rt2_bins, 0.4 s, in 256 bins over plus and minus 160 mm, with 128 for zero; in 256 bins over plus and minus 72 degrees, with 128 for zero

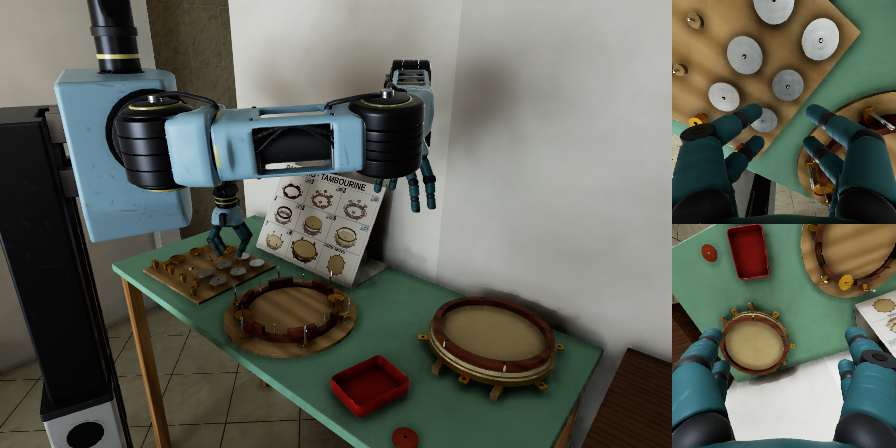R 522 -126 364, 0 0 -100, 0 100 0, 112, tips 19 -66 131, 19 66 131, -19 66 131, -19 -66 131. L 274 332 101, 0 -1 -100, 83 -56 0, 40, tips 18 28 130, 19 -28 131, -19 -28 131, -19 28 131. Base. Camera 8 -817 651, 43 82 -38, 89 -46 0

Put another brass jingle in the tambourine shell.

0 128 128 128 128 128 128 0 128 128 128 128 128 128 128 128 128 128 128 128 141 201 127 129 128 111 164 128 128 128 128 128 128 128 128 128 128 128 128 128 128 128
